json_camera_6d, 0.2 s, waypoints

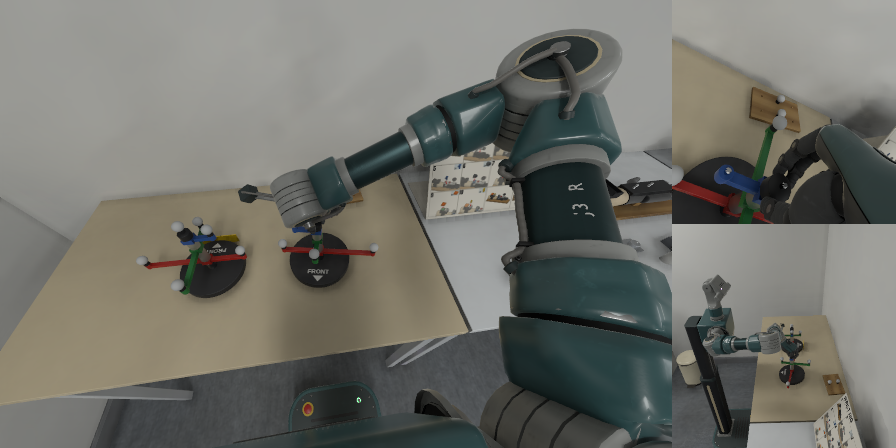R -46 -1 567, 1 61 79, 21 -77 60, 19, tips 21 29 124, 22 65 125, 6 61 124, -10 43 56, -22 42 51. Base. Head -8 52. Camera 630, 0 -61 -79
{"arm": {"position": [-0.046, -0.001, 0.567], "rotation": [-0.977, -0.160, 0.138, 0.211, -0.773, 0.598], "gripper": 0.019, "thumb": [0.021, 0.029, 0.124], "index": [0.022, 0.065, 0.125], "middle": [0.006, 0.061, 0.124], "ring": [-0.010, 0.043, 0.056], "little": [-0.022, 0.042, 0.051]}, "base": [0.000, 0.000, 0.000], "head": [-0.139, 0.907]}

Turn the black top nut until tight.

{"arm": {"position": [-0.048, -0.003, 0.567], "rotation": [-0.999, 0.045, -0.022, -0.049, -0.789, 0.612], "gripper": 0.004, "thumb": [0.015, 0.061, 0.111], "index": [0.021, 0.047, 0.119], "middle": [0.005, 0.050, 0.118], "ring": [-0.011, 0.044, 0.055], "little": [-0.022, 0.042, 0.051]}, "base": [0.000, 0.000, 0.001], "head": [-0.138, 0.907]}
